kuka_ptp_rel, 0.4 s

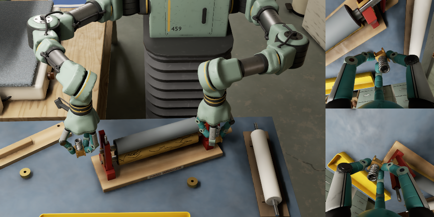R joints 101 43 -97 77 -124 115 65, 580 -335 151, 2 -7 -100, -34 94 -7, 18, tips 0 -30 147, 6 7 145, -8 7 144. L joints 96 12 -86 75 -130 125 130, 552 42 157, -3 7 -100, -34 94 7, 25, tips 0 25 147, 15 -12 145, -14 -12 144. Torso joints 398. Base. Camera 1487 -144 1148, -73 3 -68, 3 100 1

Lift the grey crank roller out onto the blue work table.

R: PTP_REL {A1 -9.57, A2 0.49, A3 1.45, A4 -3.78, A5 -0.60, A6 -9.55, A7 1.16}
R: GRIP(2.9)
R: SET_index({index_x 1.3, index_y -0.3, index_z 0.8})
R: SET_middle({middle_x -0.8, middle_y -1.1, middle_z -0.1})
L: PTP_REL {A1 -7.97, A2 -2.95, A3 -1.45, A4 -10.93, A5 -2.13, A6 -9.01, A7 -3.16}
L: GRIP(10.4)
